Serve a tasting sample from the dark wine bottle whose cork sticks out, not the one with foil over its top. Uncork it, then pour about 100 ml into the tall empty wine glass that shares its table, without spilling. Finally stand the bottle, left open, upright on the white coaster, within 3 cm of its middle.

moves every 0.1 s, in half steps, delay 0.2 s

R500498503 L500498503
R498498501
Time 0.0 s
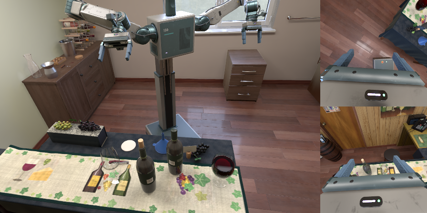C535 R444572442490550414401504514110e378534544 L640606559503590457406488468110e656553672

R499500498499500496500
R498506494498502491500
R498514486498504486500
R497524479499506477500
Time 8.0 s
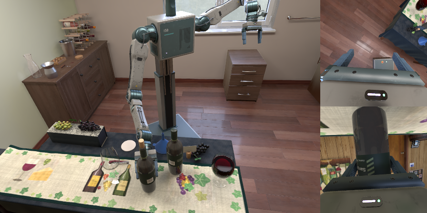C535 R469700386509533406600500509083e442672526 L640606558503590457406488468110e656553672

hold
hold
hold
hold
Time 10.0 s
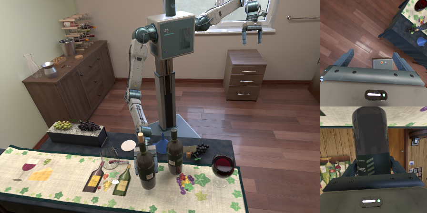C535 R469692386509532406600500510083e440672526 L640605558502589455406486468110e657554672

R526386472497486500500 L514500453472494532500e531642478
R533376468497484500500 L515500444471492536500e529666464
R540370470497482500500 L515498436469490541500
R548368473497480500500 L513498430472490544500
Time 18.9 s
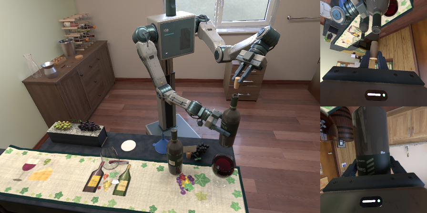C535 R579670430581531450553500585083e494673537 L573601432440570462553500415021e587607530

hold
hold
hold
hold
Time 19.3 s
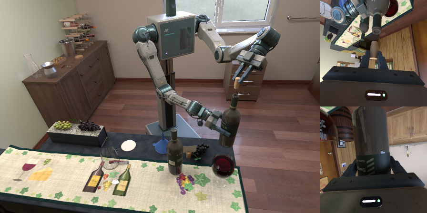C535 R579670430581531450553500585083e494673537 L574602432440570462553500415021e587608531

hold
L500496506
hold
hold
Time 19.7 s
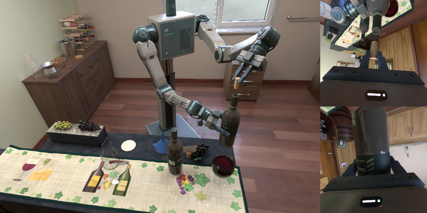C535 R579670430581531450553500585083e494673537 L574602432440570462553500415021e587608531

hold
R481490506499502498500
R461490507499504498500
R433490511497512500500
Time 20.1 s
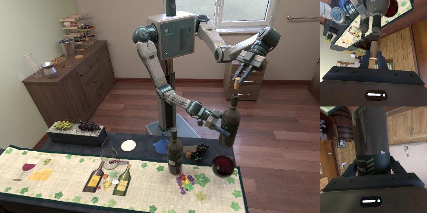C535 R579670430581531449553500585083e494673537 L574602432440570462553500415021e588608531

R408486517497518500500 L497494508
R384476525494528502500
R366466533493534504500
R357454541491538505500
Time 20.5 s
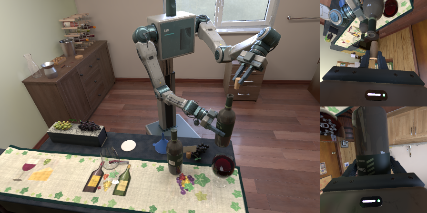C535 R571670431578531446557501582083e490676540 L574602432440570462553500415021e588608531

R353444545490540506500
R351440543490538506500
R349442537489538509500
R344450528489538509500
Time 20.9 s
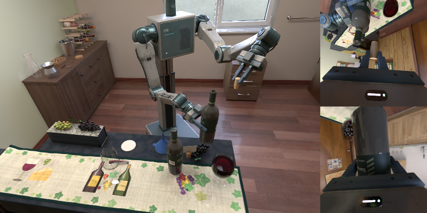C535 R550666435566531432571505570083e479683550 L573602432440570462553500415021e588608531

R340460518491540511500
R336472511491540511500
R334480505491540511500
R333488501491540514500
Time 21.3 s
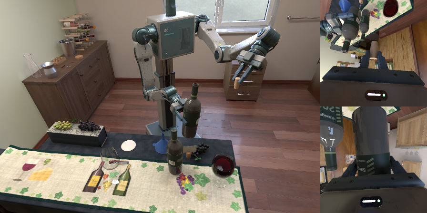C535 R527660440549531419583511555083e465686557 L574602432440570462553500415021e588608531

R331496499492540512500
R332502496493540514500
R333506495493540514500
R332508494493542517500
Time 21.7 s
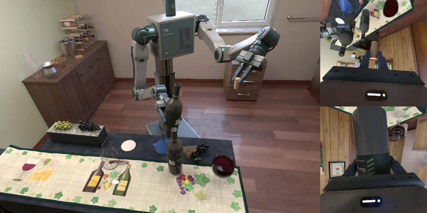C535 R502659440529531409592518536083e444685558 L573602432440570462553500415021e588608531

R333512492493542517500
R333514492496542517500
R335518491496540517500
R335520491497542518500
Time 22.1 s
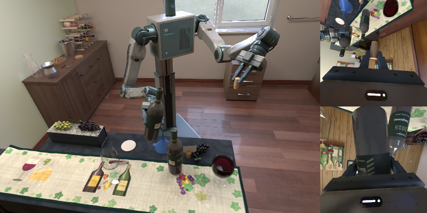C535 R476662438507530405596525515083e422679558 L573602432440570462553500415021e588608531

R335522491499542520500
R333524492500542521500
R333524492501542523500
R333526492501542523500
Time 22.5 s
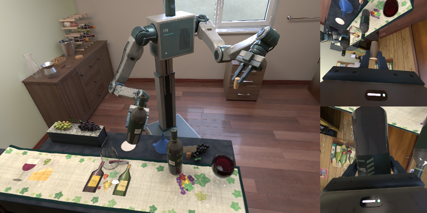C535 R454666436488530405595531498083e404669557 L573602432440570462553500415021e588608531

R336528493504542523500
R337530494506540524500
R337530494508540527500
R337532497511540530500
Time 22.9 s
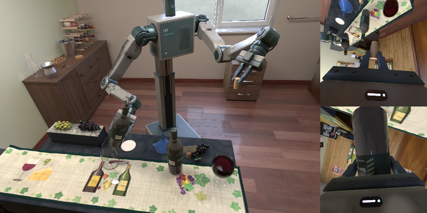C535 R426672434462529412587542476083e393660556 L573602432440571462553500415021e588608531

R340534500513540533500
R350534502518538535500
R362532504520534538500
R388526509524526540500
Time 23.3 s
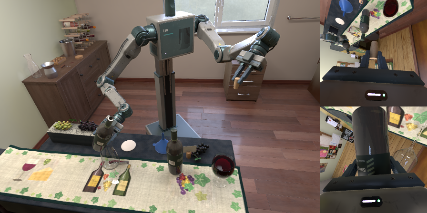C535 R402679432441527424574555462083e389655553 L573602432440571462553500415021e588608531

R414516512527518543500
R450494512528512544500
R475468508530506546500
R489448509530504543500
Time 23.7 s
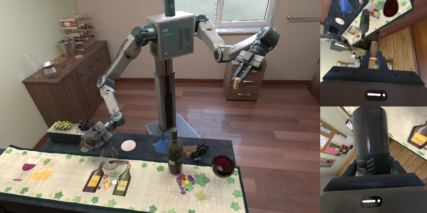C535 R383686432426523437556572460083e391656550 L573602432440571462553500415021e588608531

R494436508529500541500
R494434508526500536500
R492438509523500533500
R495448510518500527500
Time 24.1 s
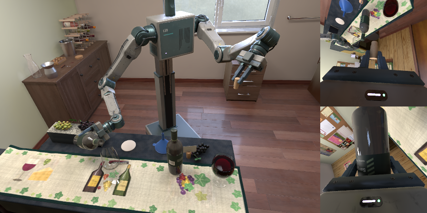C535 R380682432420516442537589473083e393657549 L573602432440571462553500415021e588608531

R497456508513500521500
hold
R500476506502500509500
hold
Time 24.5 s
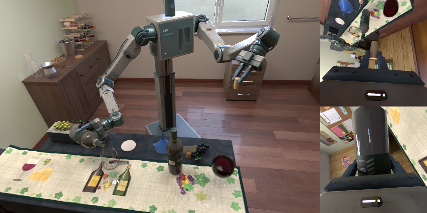C535 R379675433418510443523596484083e390654548 L573602432440571462553500415021e588608531

hold
R502488506500500503500
hold
R502488506500500503500
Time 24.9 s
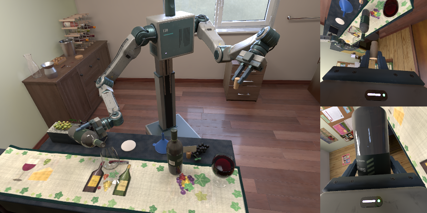C535 R378674433418509443521597485083e390654548 L573602432440571462553500415021e588608531

R502486506500500503500
R502480506502500506500
R502474506504500510500
R502466509508500515500
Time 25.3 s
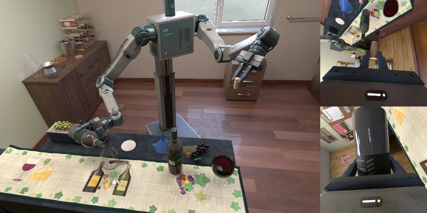C535 R378674433418508443520597485083e390654548 L573602432440571462553500415021e588608531

R502460509509500516500
R502456509509500516500
R501458507508500515500
R501458507508500515500
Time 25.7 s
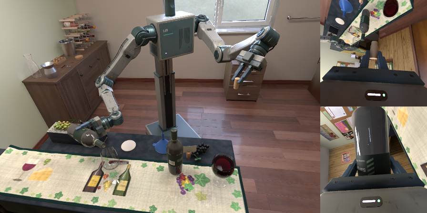C535 R378671433418506444515598489083e389653548 L573602432440571462553500415021e588608531

R501460507508500515500
R501462507506500513500
R502466506506500510500
R502472506504500507500
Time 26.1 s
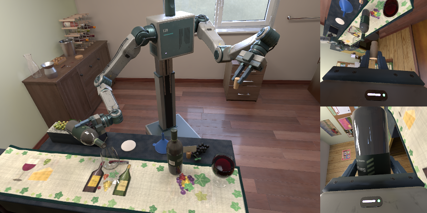C535 R378667434417503444507600494083e388651548 L573602432440571462553500415021e588608531

hold
hold
hold
hold
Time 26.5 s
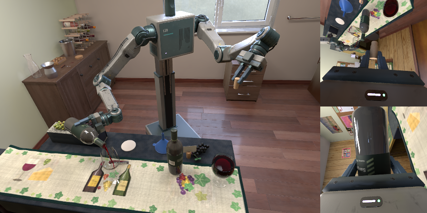C535 R378664434417501444503600498083e386650547 L573602432440571462553500415021e588608531

hold
hold
R505488506
hold
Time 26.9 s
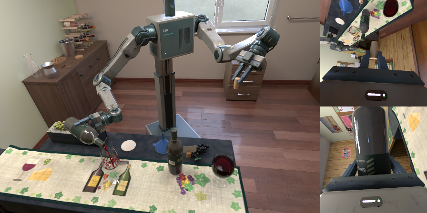C535 R378664434417501444503600498083e386650547 L573602432440571462553500415021e588608531

hold
hold
hold
hold
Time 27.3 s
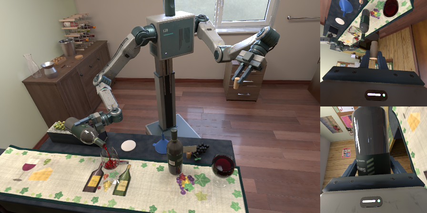C535 R378664434417501444503600498083e387650547 L573602432440571462553500415021e588608531

hold
hold
hold
hold
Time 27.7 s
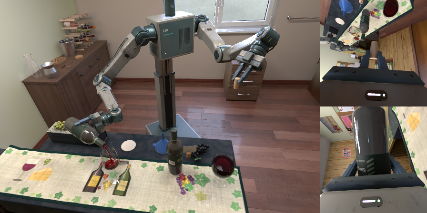C535 R378664434417501444503600498083e387650547 L573602432440571462553500415021e588608531

hold
hold
hold
hold
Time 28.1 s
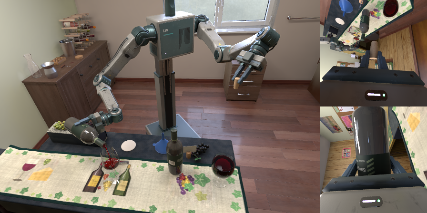C535 R378664434417501444503600498083e387650547 L573602432440571462553500415021e588608531

hold
hold
hold
hold
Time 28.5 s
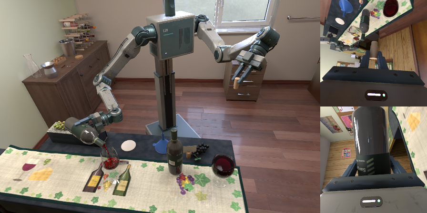C535 R378664434417501444503600498083e387650547 L573602432440571462553500415021e588608531

hold
hold
hold
hold
